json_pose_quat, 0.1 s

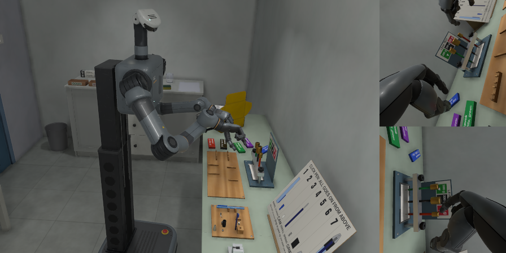R 563 -34 194, 56 -43 -71, 73 66 18, 39, tips 16 9 124, 27 84 125, 6 44 75, -13 40 67. L 501 260 148, 51 15 -85, -78 49 -39, 6, tips 17 -31 124, 25 -61 125, 6 -44 75, -13 -41 67. Base. Camera 488 -1420 897, -12 90 -41, 99 15 4
{"right": {"position": [0.563, -0.034, 0.194], "rotation": [0.376, 0.403, 0.831, -0.076], "gripper": 0.039, "thumb": [0.016, 0.009, 0.124], "index": [0.027, 0.084, 0.125], "middle": [0.006, 0.044, 0.075], "ring": [-0.013, 0.040, 0.067]}, "left": {"position": [0.501, 0.260, 0.148], "rotation": [0.267, -0.502, 0.820, -0.075], "gripper": 0.006, "thumb": [0.017, -0.031, 0.124], "index": [0.025, -0.061, 0.125], "middle": [0.006, -0.044, 0.075], "ring": [-0.013, -0.041, 0.067]}, "base": [0.000, 0.000, 0.000]}

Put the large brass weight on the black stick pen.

{"done": true}
